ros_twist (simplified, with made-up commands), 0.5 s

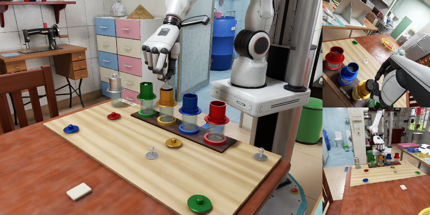R 505 54 930, 3 2 -100, 82 56 4, 0, tips 25 52 154, 26 80 157, 9 64 89, -15 61 79, -31 59 72. Camera 902 832 1189, -41 -83 -38, -90 44 -1

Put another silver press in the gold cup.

twist: {linear: {x: -0.001, y: 0.000, z: -0.055}, angular: {x: 0.00, y: 0.00, z: 0.00}}
gripper: {position: 0.000}
thumb: {thumb_x: -0.002, thumb_y: -0.007, thumb_z: 0.004}
index: {index_x: -0.002, index_y: 0.003, index_z: 0.003}
middle: {middle_x: 0.000, middle_y: 0.000, middle_z: 0.000}
ring: {ring_x: 0.000, ring_y: 0.000, ring_z: 0.000}
little: {little_x: 0.000, little_y: 0.000, little_z: 0.000}
